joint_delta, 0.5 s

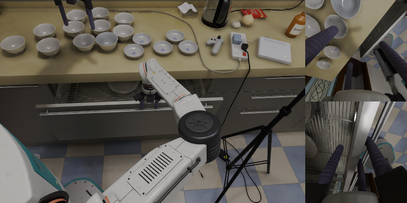R joints 91 13 71 78 70 85 -155, 632 32 187, 0 0 -100, 26 -97 0, 64. L joints 155 -4 -24 91 37 -80 -3, 600 387 512, 0 0 -100, 0 -100 0, 116. Torso joints 674. Camera 171 -338 1022, 48 36 -80, 65 -76 4

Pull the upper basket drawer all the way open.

R517651483727443484590490 L500500500504499506496500 T503
